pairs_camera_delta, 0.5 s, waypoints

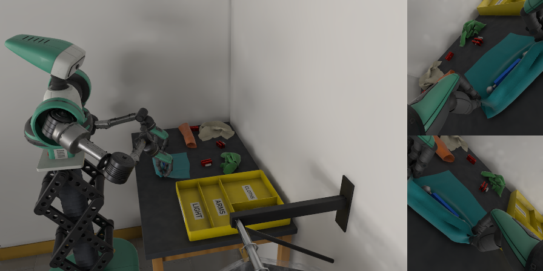R -194 179 1883, -7 90 44, 93 -10 35, 0, tips 14 37 125, 20 51 126, 5 48 125, -12 47 122, -28 49 109. L -228 78 2071, -7 88 47, -100 -5 -6, 0, tips 13 -40 125, 20 -50 126, 5 -47 124, -12 -47 122, -27 -49 110. Base. Camera 1069, -3 -88 -47

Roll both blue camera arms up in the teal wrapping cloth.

R: position x=+10 y=-7 z=-1 rotation rx=-1.5 ry=-1.9 rz=+3.6 grip=+1 thumb thumb_x=+3 thumb_y=+21 thumb_z=-8 index index_x=-1 index_y=-13 index_z=-5 middle middle_x=+0 middle_y=-5 middle_z=-3 ring ring_x=+0 ring_y=+1 ring_z=+0 little little_x=+0 little_y=+0 little_z=+0 | L: position x=+8 y=-6 z=-2 rotation rx=+0.0 ry=-1.9 rz=+3.8 thumb thumb_x=+3 thumb_y=-20 thumb_z=-7 index index_x=-1 index_y=+13 index_z=-5 middle middle_x=+0 middle_y=+2 middle_z=-1 ring ring_x=+0 ring_y=+0 ring_z=+0 little little_x=+0 little_y=+0 little_z=+0 | base forward=+0 left=+0 turn_left=+0.0
